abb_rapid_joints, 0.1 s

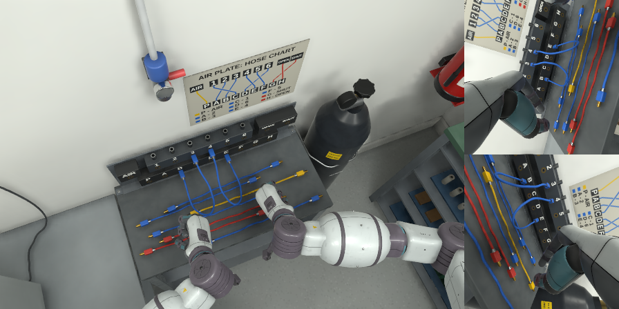R joints 50 38 -67 116 -2 -92 36, 623 -148 888, 21 -55 -81, 96 29 5, 7, tips 21 39 153, 24 77 155, 8 54 93. L joints 44 44 -58 123 1 -82 25, 612 182 919, 30 50 -81, -89 45 -6, 7, tips 21 -39 153, 23 -78 155, 9 -55 93. Torso joints 548. Base. Camera 347 153 2059, 36 -17 -92, -37 -93 2
T_ROB_R: MoveAbsJ [50.2,37.5,-67.4,116.0,-2.4,-91.6,36.4], vmax, fine, tool0;
T_ROB_R: g_MoveTo 6.7;
T_ROB_R: Set_thumb [21.4,38.7,152.8];
T_ROB_R: Set_index [23.7,77.3,154.8];
T_ROB_R: Set_middle [8.1,54.3,92.5];
T_ROB_L: MoveAbsJ [43.9,44.2,-58.0,123.1,1.1,-82.3,25.3], vmax, fine, tool0;
T_ROB_L: g_MoveTo 6.6;
T_ROB_L: Set_thumb [21.5,-39.0,153.5];
T_ROB_L: Set_index [23.4,-77.5,154.6];
T_ROB_L: Set_middle [8.6,-54.6,92.7];
Set_torso [547.7];
Set_base [0.0,0.0,0.0];

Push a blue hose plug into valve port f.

T_ROB_R: MoveAbsJ [48.7,34.6,-67.5,114.9,-5.2,-97.0,39.6], vmax, fine, tool0;
T_ROB_R: g_MoveTo 7.4;
T_ROB_R: Set_thumb [21.6,39.4,152.8];
T_ROB_R: Set_index [24.1,77.8,154.8];
T_ROB_R: Set_middle [8.5,54.3,92.4];
T_ROB_L: MoveAbsJ [40.8,43.6,-56.8,121.4,-3.4,-87.8,31.0], vmax, fine, tool0;
T_ROB_L: g_MoveTo 6.7;
T_ROB_L: Set_thumb [21.7,-39.1,153.5];
T_ROB_L: Set_index [22.9,-77.4,154.6];
T_ROB_L: Set_middle [8.6,-54.6,92.9];
Set_base [0.2,0.0,0.0];
